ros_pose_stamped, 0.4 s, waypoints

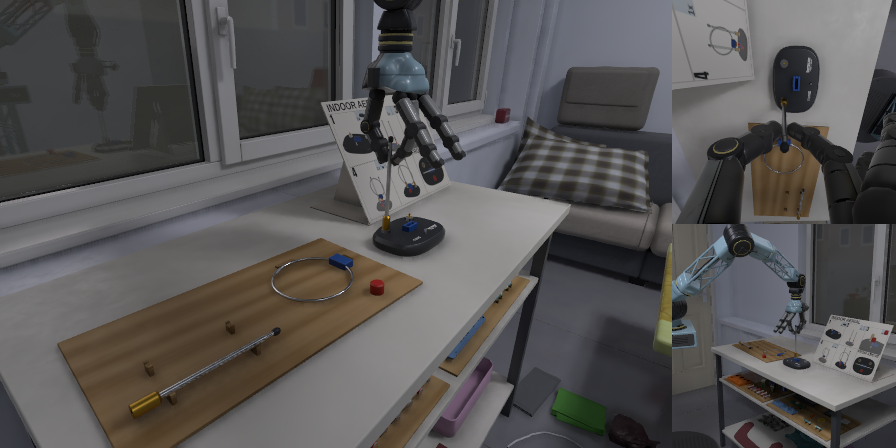R 729 -35 191, 0 -1 -100, -97 -23 0, 5, tips 0 -15 177, 30 125 157, 0 13 179, -30 119 162. Camera 152 457 352, 78 -50 -38, -54 -84 0
pose: {position: {x: 0.7289, y: -0.0345, z: 0.1913}, orientation: {x: 0.784, y: -0.621, z: 0.001, w: 0.002}}
gripper: {position: 0.0049}
thumb: {thumb_x: 0.0000, thumb_y: -0.0147, thumb_z: 0.1769}
index: {index_x: 0.0303, index_y: 0.1245, index_z: 0.1569}
middle: {middle_x: 0.0000, middle_y: 0.0134, middle_z: 0.1790}
ring: {ring_x: -0.0303, ring_y: 0.1189, ring_z: 0.1620}

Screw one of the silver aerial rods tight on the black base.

pose: {position: {x: 0.7289, y: -0.0345, z: 0.1911}, orientation: {x: 0.745, y: -0.667, z: 0.001, w: 0.003}}
gripper: {position: 0.0000}
thumb: {thumb_x: 0.0000, thumb_y: -0.0002, thumb_z: 0.1702}
index: {index_x: 0.0303, index_y: 0.1154, index_z: 0.1641}
middle: {middle_x: 0.0000, middle_y: -0.0084, middle_z: 0.1686}
ring: {ring_x: -0.0303, ring_y: 0.1143, ring_z: 0.1659}
